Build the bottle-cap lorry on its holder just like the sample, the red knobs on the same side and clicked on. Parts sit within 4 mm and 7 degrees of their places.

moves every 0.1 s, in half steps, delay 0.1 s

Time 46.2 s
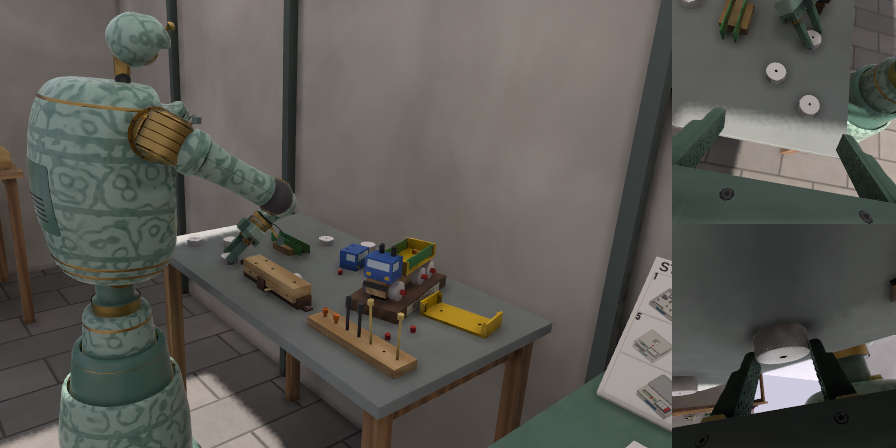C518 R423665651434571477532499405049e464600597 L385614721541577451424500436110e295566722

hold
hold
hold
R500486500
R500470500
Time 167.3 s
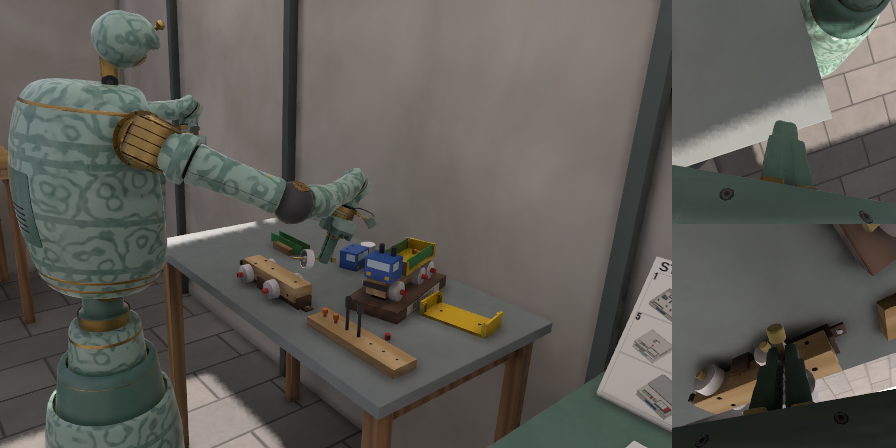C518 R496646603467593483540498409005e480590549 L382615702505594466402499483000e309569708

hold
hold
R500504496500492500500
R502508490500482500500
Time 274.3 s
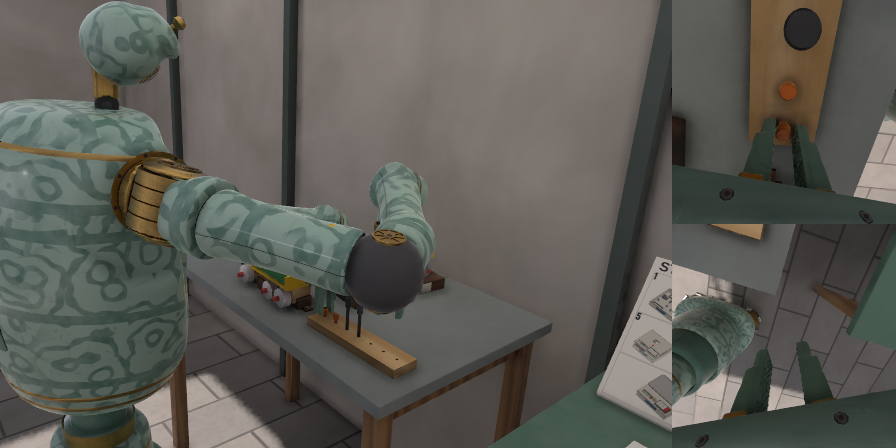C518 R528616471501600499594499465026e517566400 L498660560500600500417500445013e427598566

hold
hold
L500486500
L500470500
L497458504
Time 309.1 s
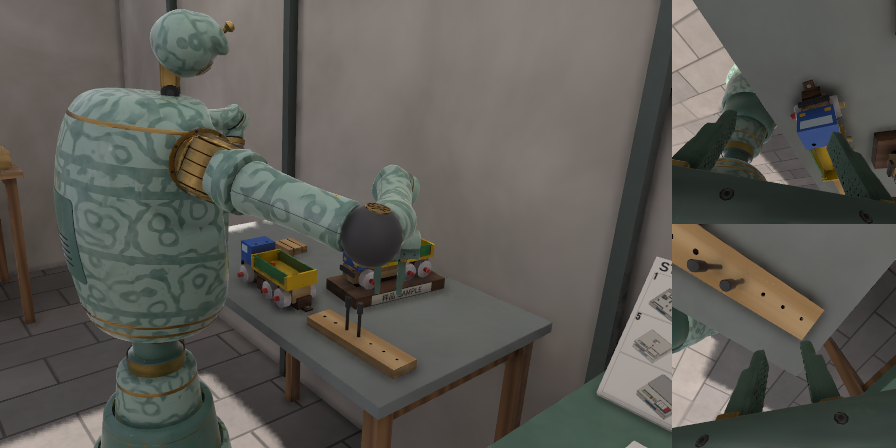C518 R530627520500600498600499495033e516572447 L422615652501594466600501507090e354566661

B484535531
B487530527
B490525522
B492519517
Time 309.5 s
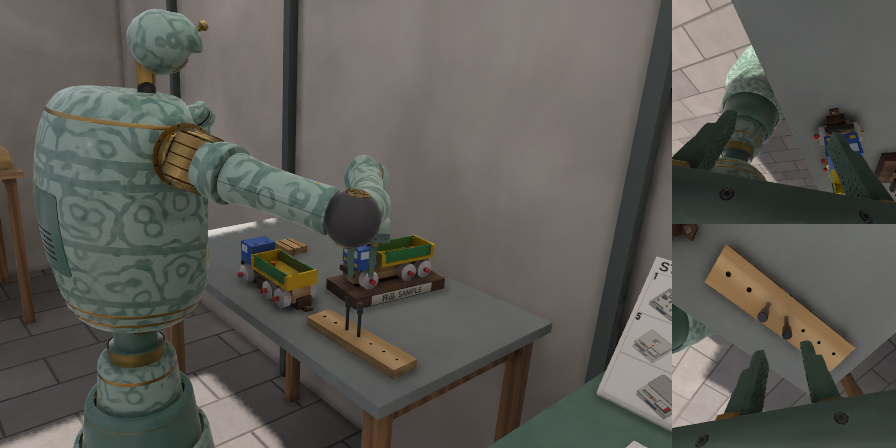C518 R517627539501600499600499504033e510572466 L399615662504594466599501516090e328566664

B494513512
B497507507
hold
hold
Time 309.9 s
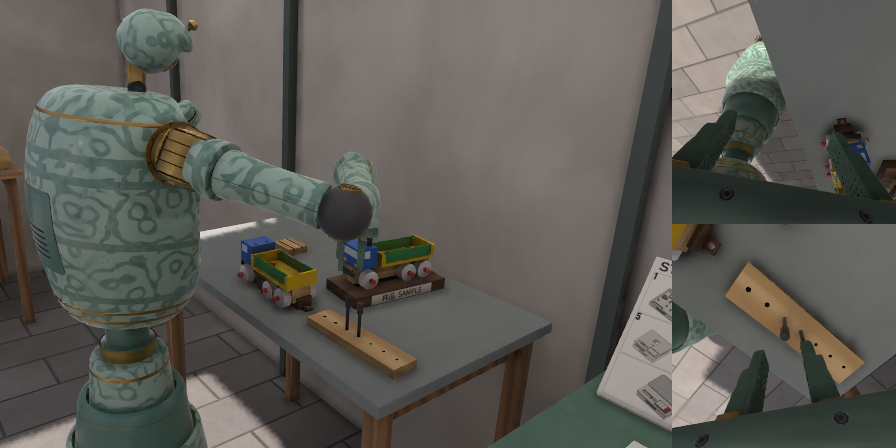C518 R513627545501600499600499507033e507572474 L390615664505594466598501519090e318566665

hold
hold
R497502499
R500512496
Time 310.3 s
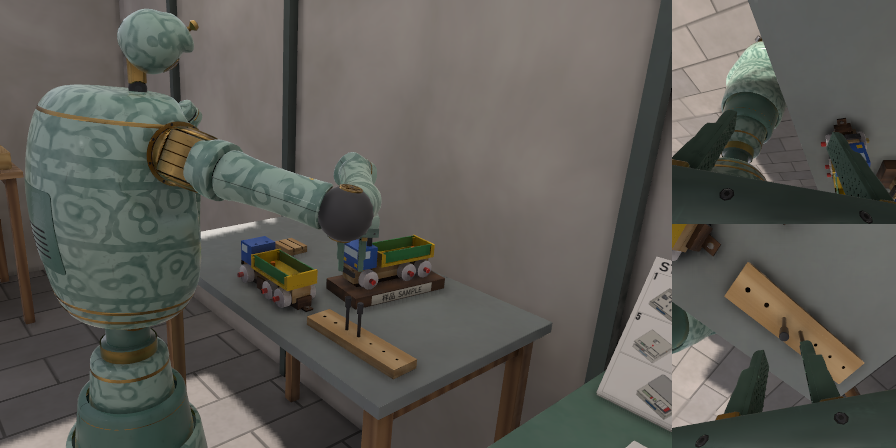C518 R513627545501600499600499507033e507572474 L391615664505594466598501519090e318566665

R500522491500502500500
R498524487
R497522490
hold
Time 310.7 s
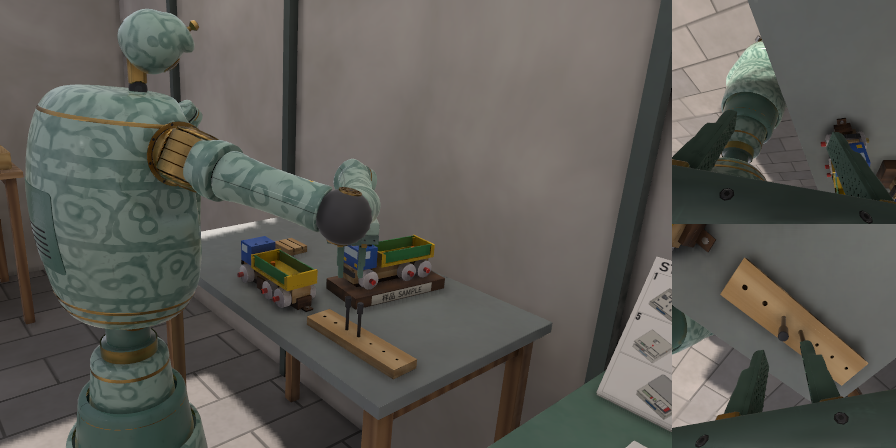C518 R513631543501600499600499506033e506573473 L391615664505594466598501519090e318566665

R499506498
hold
hold
R499520498502500499500
R500538500
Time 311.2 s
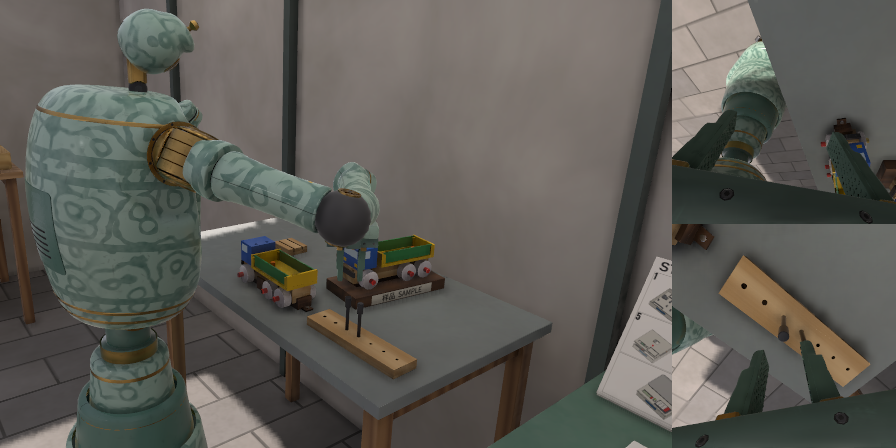C518 R513632543501600499600499506033e506573472 L391615664505594466598501519090e318566665

R500546500
R500540500500502500500
R499536498
R497534499
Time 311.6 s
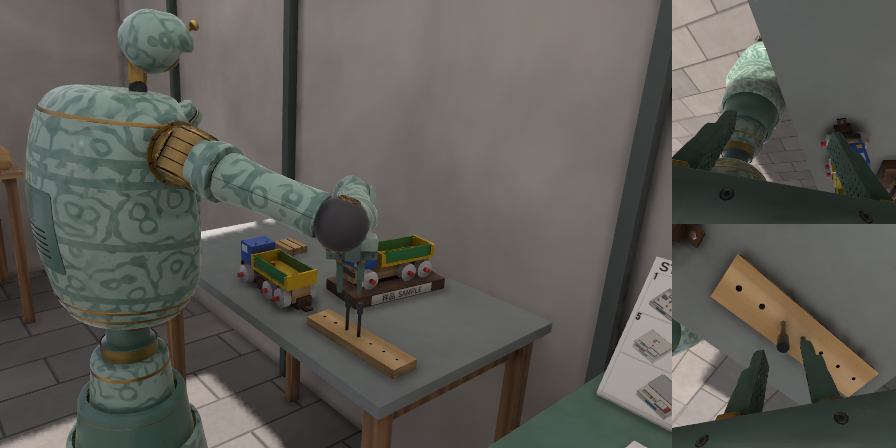C518 R513640543501600499600499506033e505576472 L391615664505594466598501519090e318566665

R500530500
R500528500
hold
hold
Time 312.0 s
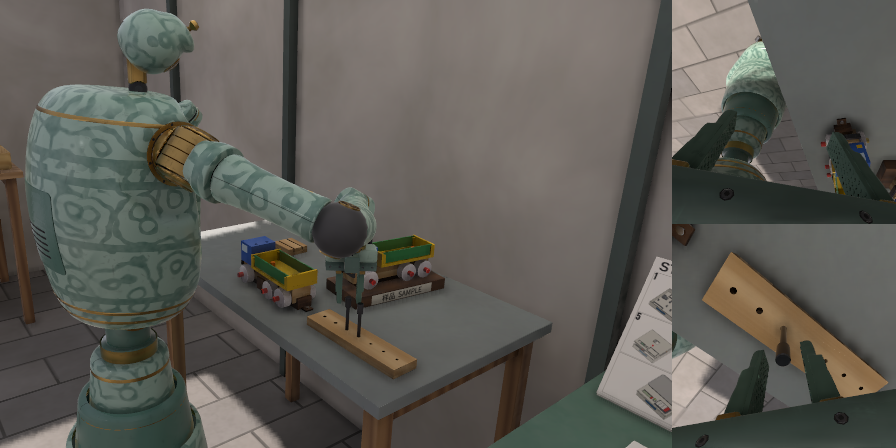C518 R513646543501600499600499505033e505579473 L391615664505594466598501519090e318566665

R500502500
R500502500500500500467
hold
hold
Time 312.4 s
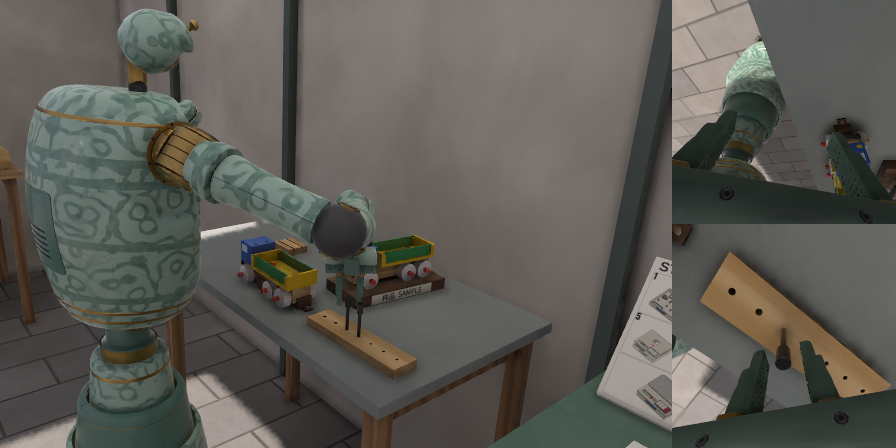C518 R513647543501600499600499505018e505579473 L391615664505594466598501519090e318566665

hold
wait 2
R499484498
R499468498
R495458504
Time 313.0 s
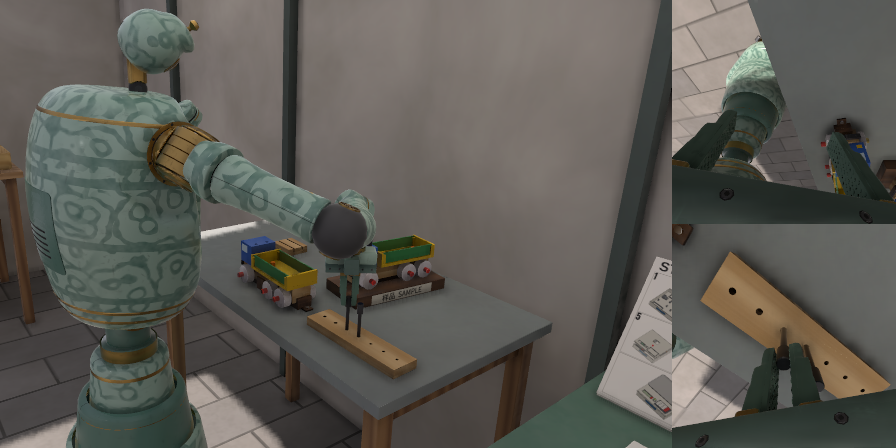C518 R513646543501600499600499505012e505579473 L391615664505594466598501519090e318566665

R491454513
R477454534500500500500
R460454555
R446452576
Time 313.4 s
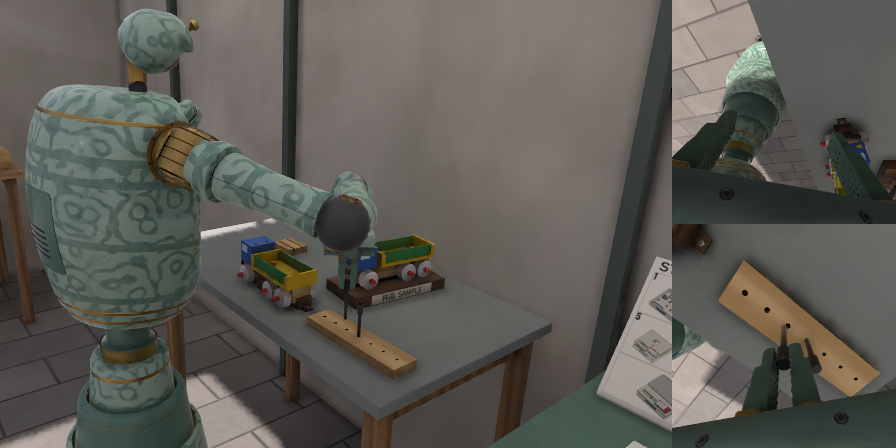C518 R511636546501600500600499505012e506576475 L391615664505594466598501519090e318566665

R440450587
R436454592
R434456593
R434460593
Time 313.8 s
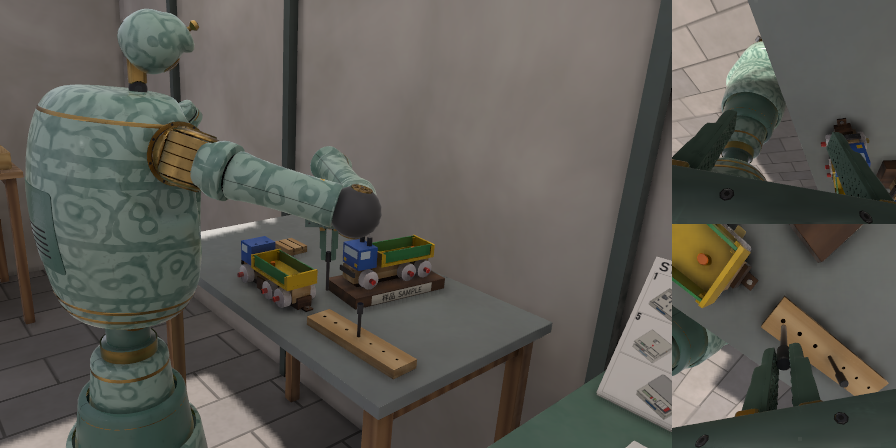C518 R499626563501600500600499505012e512575493 L391615664505594466598501519090e318566665

R435464594
R433468595
R431470596
R431474596
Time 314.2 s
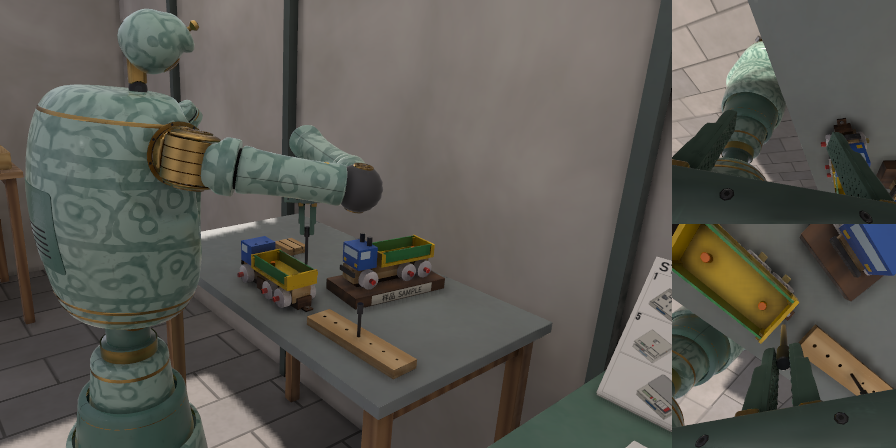C518 R485618583501600499600499505012e513570518 L391615664505594466598501519090e318566665

R430476599
R430482599503498501500
R432486598
R435494590
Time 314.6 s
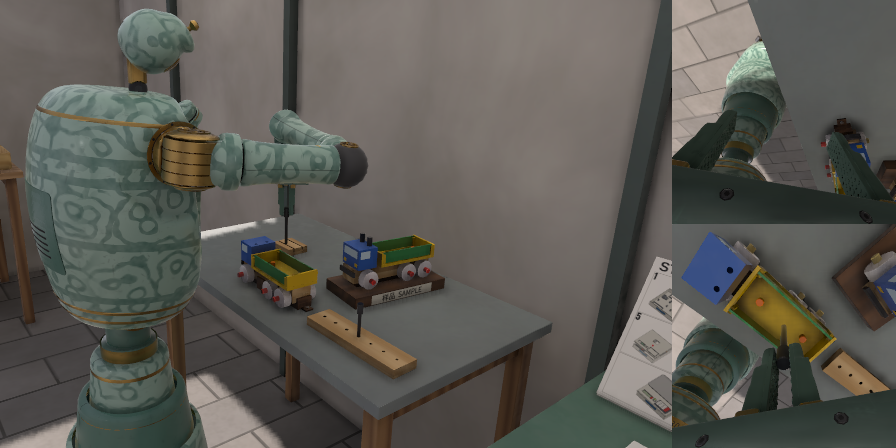C518 R471613604501600499600499505012e506565542 L391615664505594466598501519090e318566665

R443498579
R458504561
R473504540
R487504520
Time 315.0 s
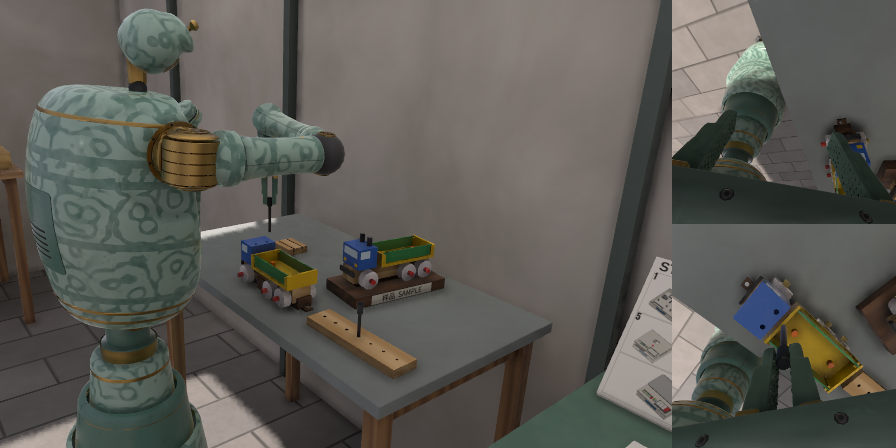C518 R459612620502600500600499506012e494564559 L391615664505594466598501519090e318566665

R496502506
hold
hold
hold
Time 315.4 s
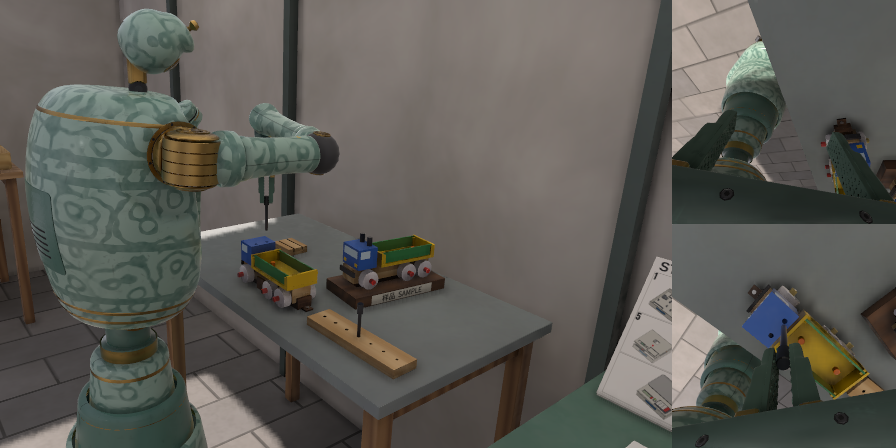C518 R457612623501600501600499506012e492564561 L391615664505594466598501519090e318566665

R501516497
R501530497
R501536497
R501530497
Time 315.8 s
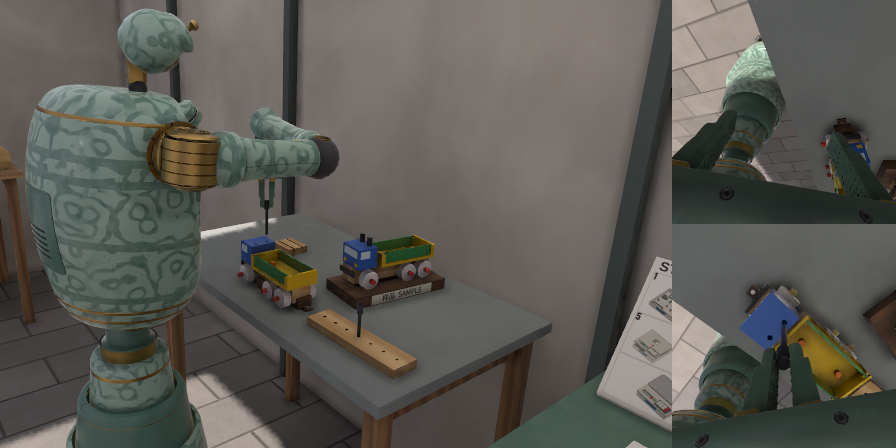C518 R458616623501600500600499506012e492566560 L391615664505594466598501519090e318566665

R499518498
hold
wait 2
R500502500
R500508500
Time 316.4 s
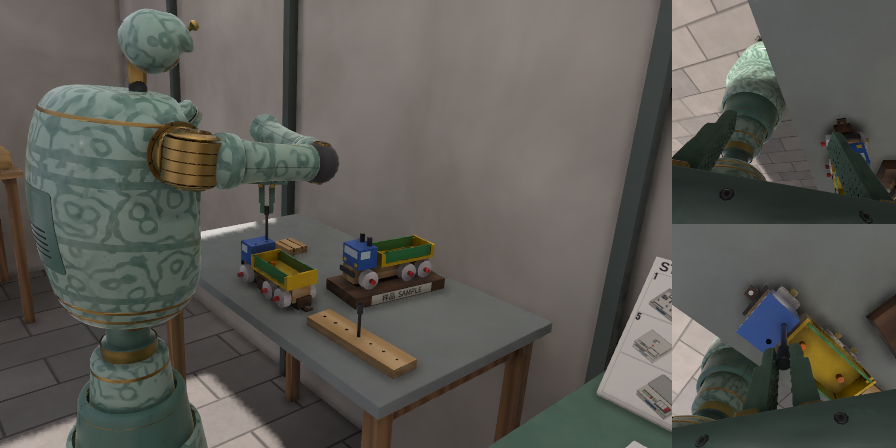C518 R458619622501600500600499506012e492569560 L391615664505594466598501519090e318566665

R500512500
R500512500
R500510500
R499510498
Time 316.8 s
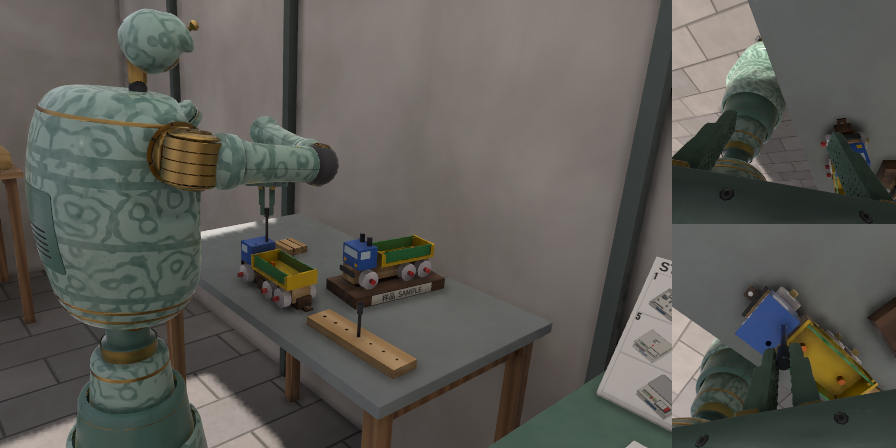C518 R458621623501600500600499506012e492570560 L391615664505594466598501519090e318566665

R499512498
R500514500
R500514500
R500512500501500502500
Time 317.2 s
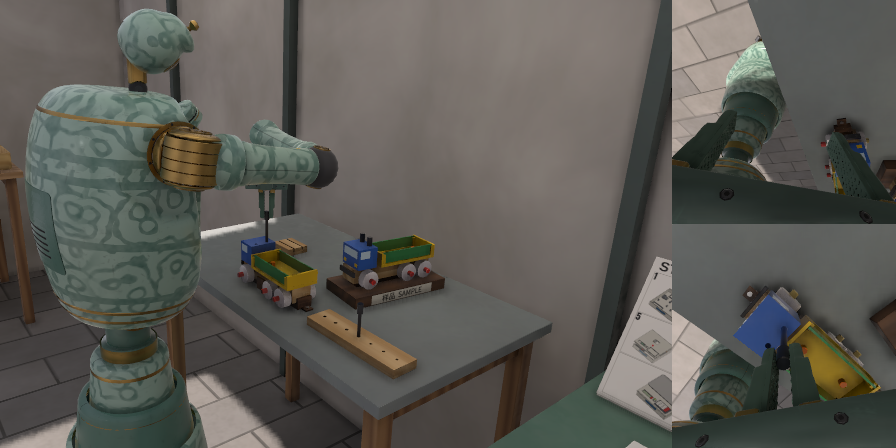C518 R458623623501600500600499506012e492572560 L391615664505594466598501519090e318566665

R499512498
R499512498
R499512498
R500512500
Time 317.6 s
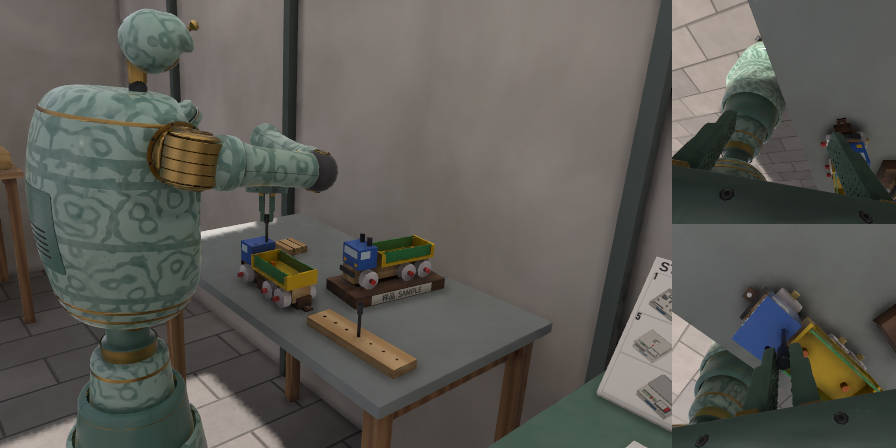C518 R458625623500600501600500506012e492574559 L391615664505594466598501519090e318566665

R500514500
R500514500
R499512498
R499512498
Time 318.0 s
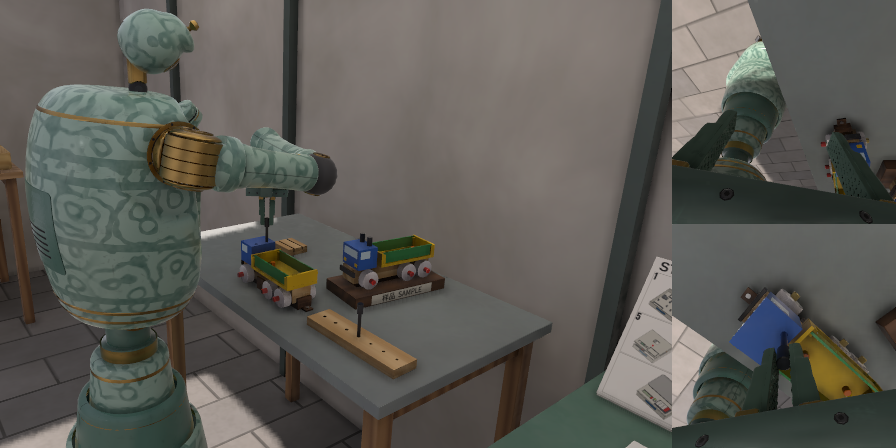C518 R458628623500600501600500506012e492576559 L391615664505594466598501519090e318566665

R499512498
R500514500
R500512500
R500512500
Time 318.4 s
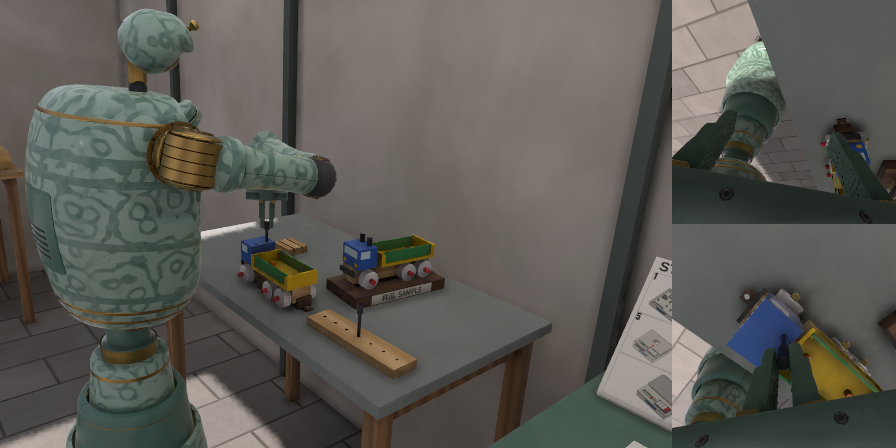C518 R458630623500600501600500506012e491577559 L391615664505594466598501519090e318566665

R500512500
R499514498
R499514498
R500512500
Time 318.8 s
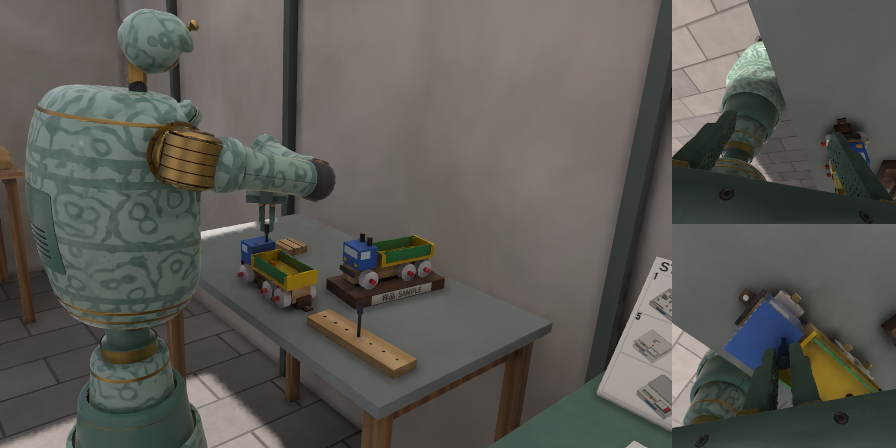C518 R458633623500600501600500506012e491579559 L391615664505594466598501519090e318566665

R500512500
R500512500
R499514498
R499502498
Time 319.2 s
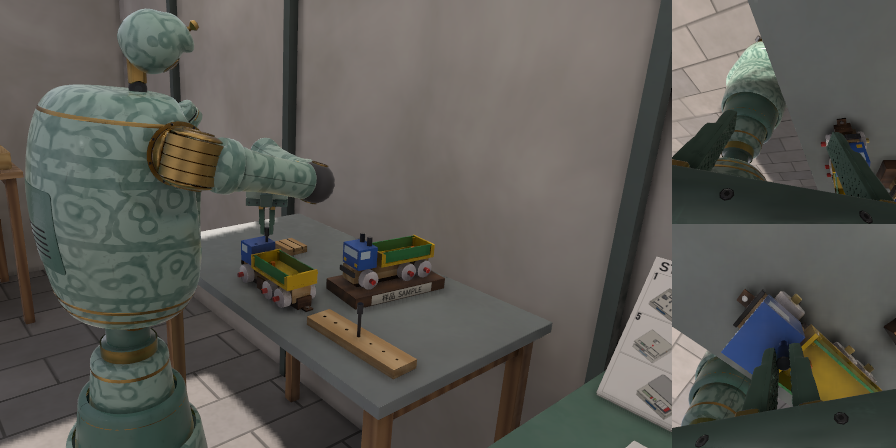C518 R458635623500600501600500506012e490580559 L391615664505594466598501519090e318566665

hold
hold
hold
hold
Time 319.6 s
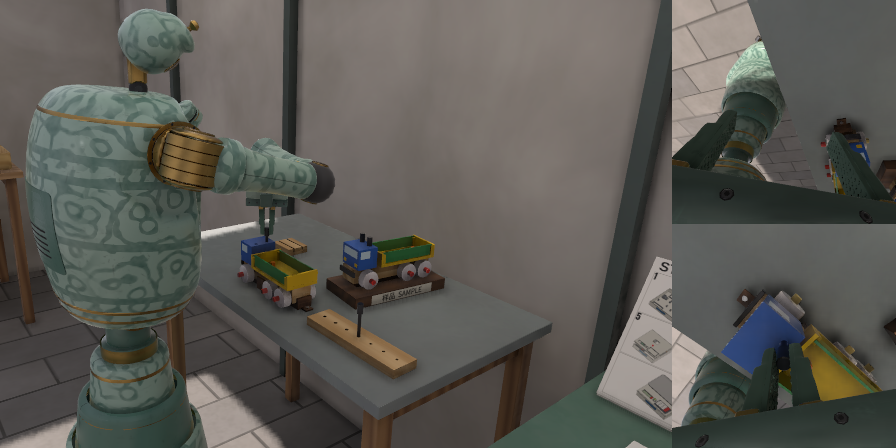C518 R458635623500600501600500506012e491580559 L391615664505594466598501519090e318566665

R500500500
R500498500
R500494500
hold
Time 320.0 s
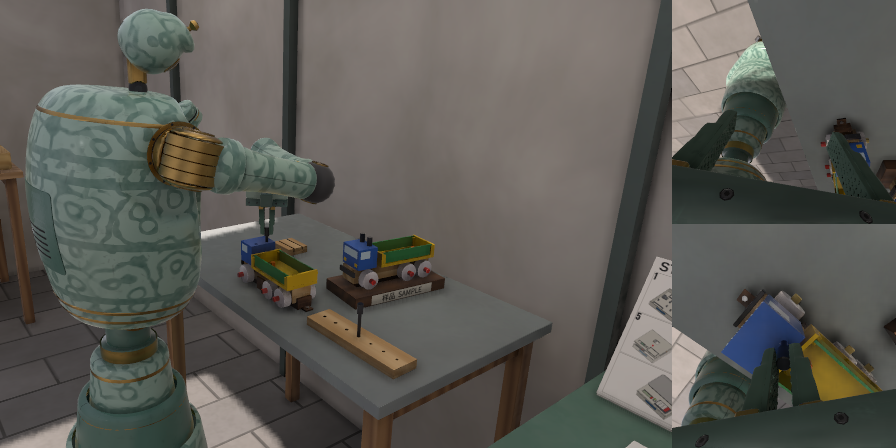C518 R458634623500600501600500506012e490580559 L391615664505594466598501519090e318566665

R500498500
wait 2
R499502498
R500506500498500501500
R500512500
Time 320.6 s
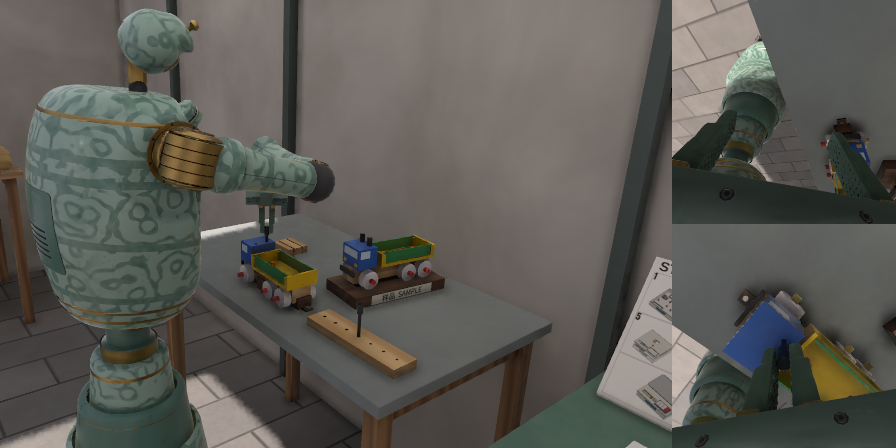C518 R457634623500600501600500506012e491580559 L391615664505594466598501519090e318566665

R498512501
R500502500
R499502498
hold
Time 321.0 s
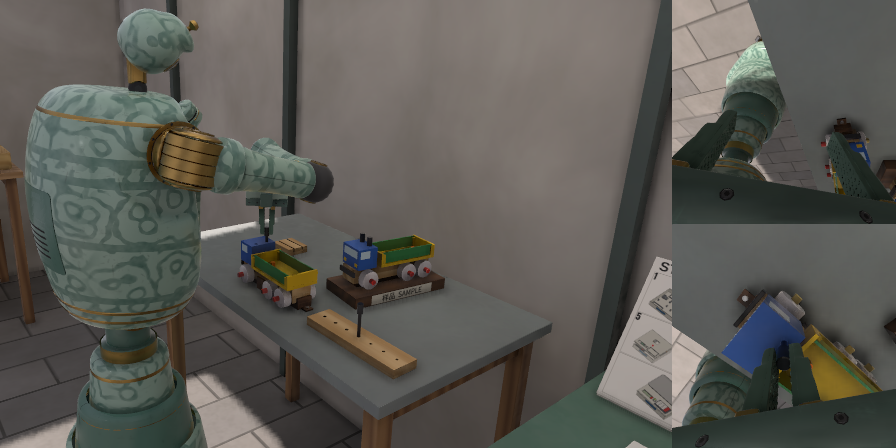C518 R457635623500600500600500506012e490580559 L391615664505594466598501519090e318566665

hold
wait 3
R500498500
R500494500
hold
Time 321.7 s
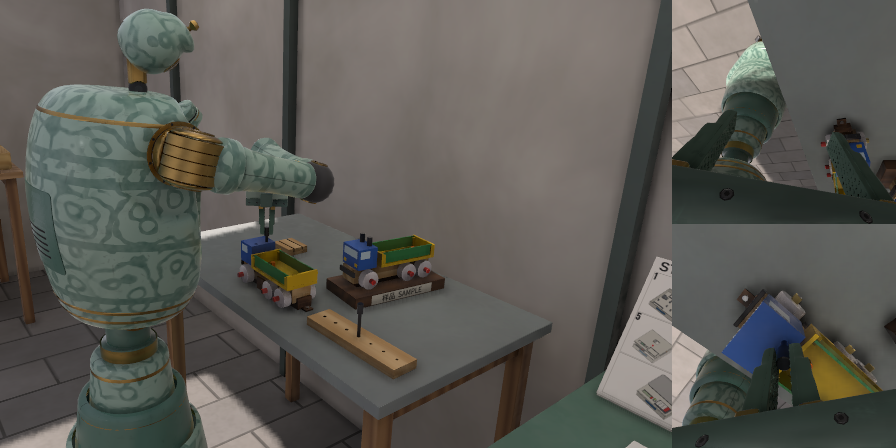C518 R457635623500600500600500506012e490580559 L391615664505594466598501519090e318566665

R499498498
hold
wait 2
R501504497
R502506495
